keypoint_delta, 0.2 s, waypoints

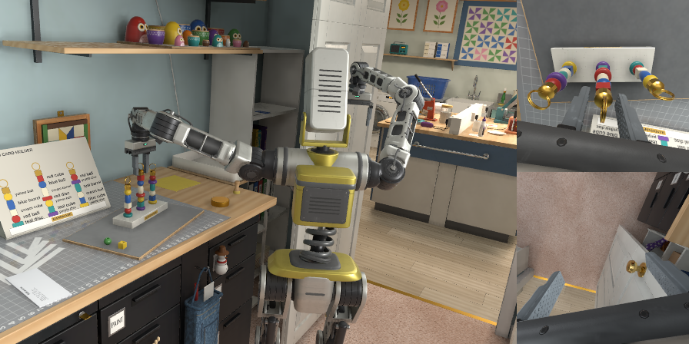R 408 325 1891, 0 100 0, -100 0 1, 110. L -404 529 1684, 0 100 0, -57 0 -82, 35. Base. Camera 719, 2 29 96, 100 -7 0

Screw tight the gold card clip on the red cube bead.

R500500500 L500500500526500490474500509 B500500500
